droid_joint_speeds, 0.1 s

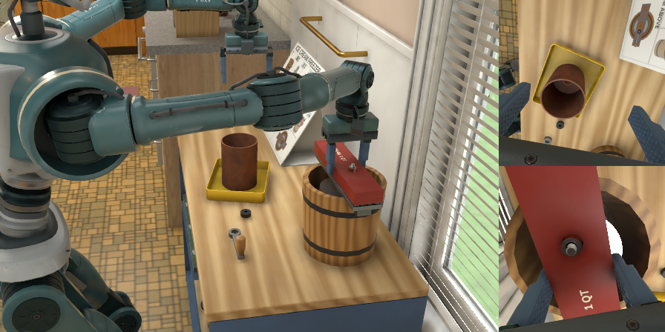R joints 97 22 -107 54 -76 82 -44, 609 -193 212, 0 0 -100, -96 27 0, 62. L joints 107 32 -108 64 -73 89 -83, 584 244 290, 0 0 -100, 92 -39 0, 110. Torso joints 412. Base. Camera -91 -1069 786, 41 79 -46, 89 -46 1

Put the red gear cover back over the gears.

[0.00, 0.00, 0.00, 0.00, 0.00, 0.00, 0.00, 0.53, 0.00, 0.01, 0.00, 0.01, 0.00, 0.00, 0.00, 0.00, 0.000, 0.000, 0.000, 0.00]
